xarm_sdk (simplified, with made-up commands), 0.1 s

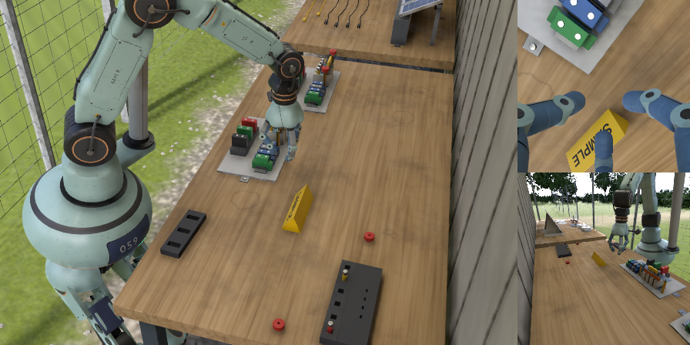R 299 335 106, 3 0 -100, 90 43 2, 40, tips 0 -28 147, 24 14 147, -24 14 146. Base. Camera 929 -682 935, -46 65 -60, 82 57 0
arm.set_servo_cartesian([299.1, 335.1, 105.7, 178.6, 0.4, 115.4])
arm.set_gripper_position(238)
arm.move_thumb(0.0, -27.6, 146.8)
arm.move_index(24.3, 13.9, 146.7)
arm.move_middle(-24.2, 14.0, 146.5)
base.move(0.0, 0.0, 0.0)

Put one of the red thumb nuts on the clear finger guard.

arm.set_servo_cartesian([332.0, 284.7, 98.7, 178.5, 0.9, 118.4])
arm.move_thumb(0.0, -28.1, 146.4)
arm.move_index(24.2, 13.9, 146.7)
arm.move_middle(-23.9, 14.0, 146.8)
base.move(0.2, -0.1, 0.0)
